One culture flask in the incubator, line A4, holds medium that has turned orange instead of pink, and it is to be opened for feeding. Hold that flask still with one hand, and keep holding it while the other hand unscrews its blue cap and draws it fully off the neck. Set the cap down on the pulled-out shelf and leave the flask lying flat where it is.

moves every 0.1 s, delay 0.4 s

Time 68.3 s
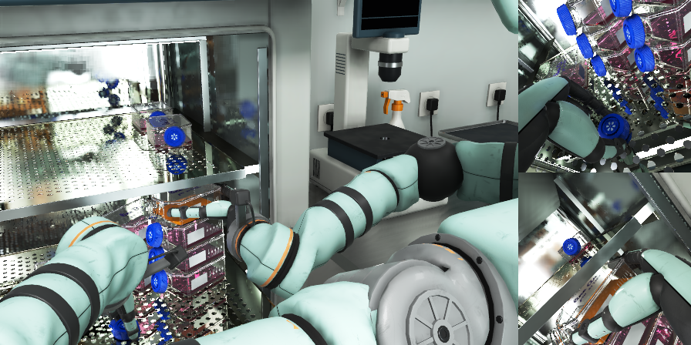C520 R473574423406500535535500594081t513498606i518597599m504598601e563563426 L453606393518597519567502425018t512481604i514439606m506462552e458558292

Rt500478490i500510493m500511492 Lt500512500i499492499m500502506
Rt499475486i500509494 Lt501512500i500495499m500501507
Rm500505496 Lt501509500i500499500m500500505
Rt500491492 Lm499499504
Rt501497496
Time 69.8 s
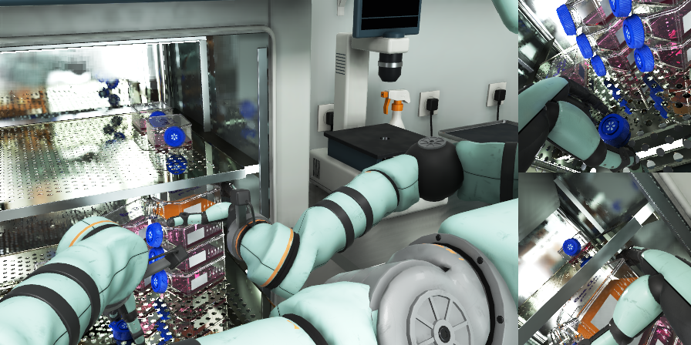C520 R473574423406500535535500594081t513470590i518610590m503610591e563563426 L453606392518597519567502425036t513495605i513430605m505463562e458558292

R520498485500493500500e506489510 L501480497
R522498484500492500500e508495512 L501479494t500501500
R523498484500491500500 L500480490
R522499483500490500500 L499482487
R522499483500489500500 L498483485
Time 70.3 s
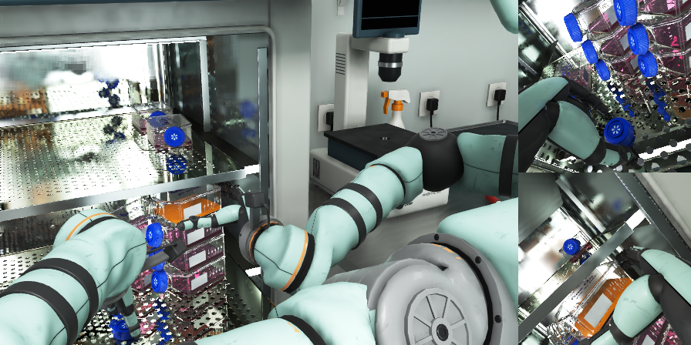C520 R477574419404500529529500596081t513470590i518610590m503610591e565560428 L453602392518597519566503425030t512490605i513430605m505463562e459558292

R522499484500489500500 L498483484
R522498484500489501500 L499483484
R520498486500491501500 L499484486
R515499489500493500500 L500488489
R510499493500495500500 L500492493
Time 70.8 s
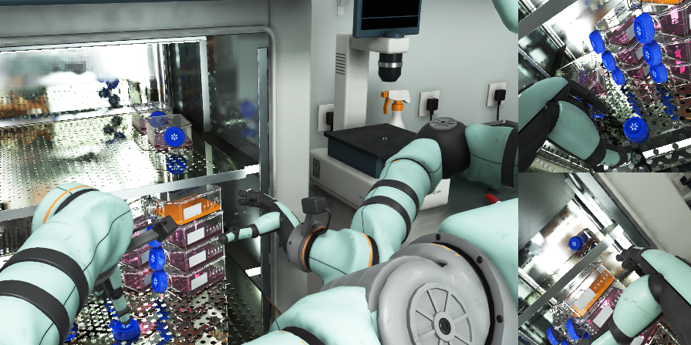C520 R489574410401500511511500599081t513470590i518610590m503610591e570558436 L452592386518596520566503425031t512491605i513430605m505463562e462561287

R505498497
L501498499
hold
hold
hold
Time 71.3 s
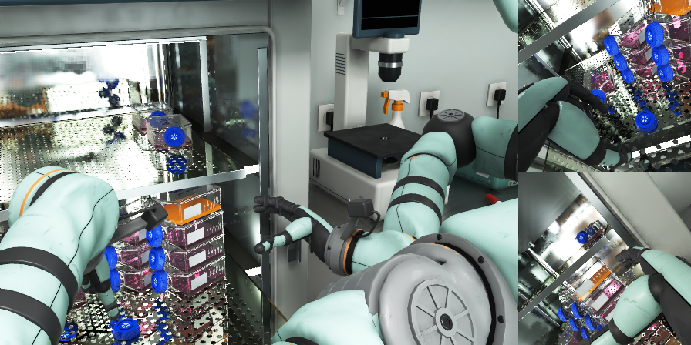C520 R496574403400500497497500600081t513470590i518610590m503610591e575556441 L451587380517596520566503425031t512491605i513430605m505463562e465564282

hold
hold
hold
hold
hold
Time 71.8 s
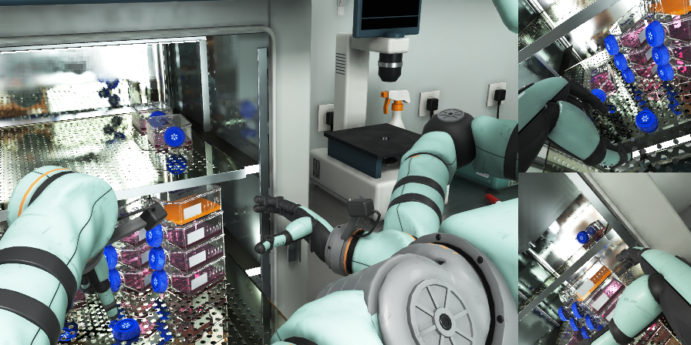C520 R496574403400500497497500600081t513470590i518610590m503610591e575556441 L451587380518597519566503425031t512491605i513430605m505463562e465564282

hold
hold
hold
hold
hold
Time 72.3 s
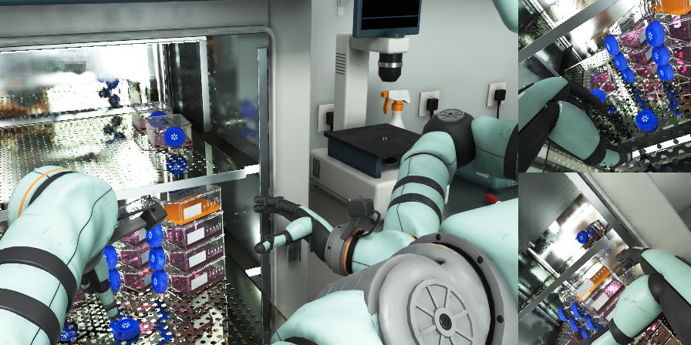C520 R496574403400500497497500600081t513470590i518610590m503610591e575556441 L451587380518597519566503425031t512491605i513430605m505463562e465564282

hold
hold
hold
hold
hold
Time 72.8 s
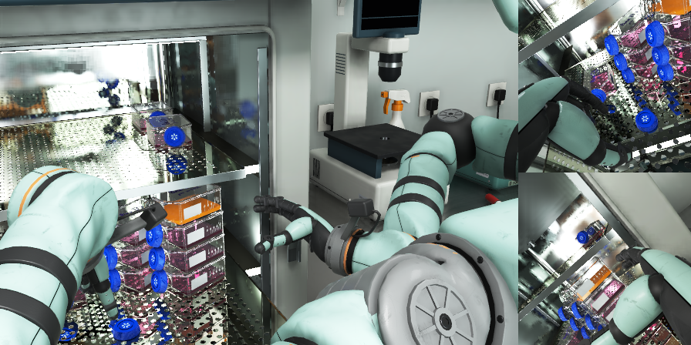C520 R496574403400500497497500600081t513470590i518610590m503610591e575556441 L451587380518597519566503425031t512491605i513430605m505463562e465564282

done
